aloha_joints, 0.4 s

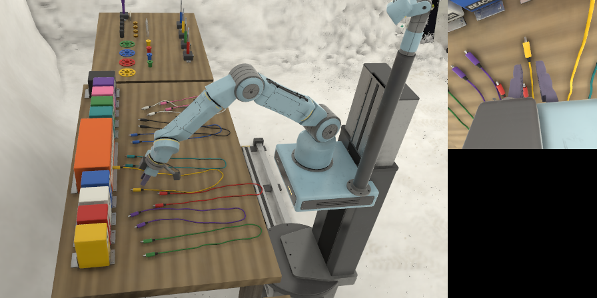R joints -13 51 -6 84 -10 23 12, 727 98 58, 42 -2 -91, -6 -100 0, 21. Torso joints 539. Base. Camera 719 1279 1138, -18 -77 -62, -98 17 7
[-0.230, 0.896, -0.098, 1.471, -0.172, 0.408, 0.201, 0.29, 0.539, 0.000, 0.000, 0.000]

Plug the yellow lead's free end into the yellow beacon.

[-0.213, 1.001, -0.090, 1.381, -0.164, 0.386, 0.201, 0.29, 0.539, 0.000, 0.000, 0.000]
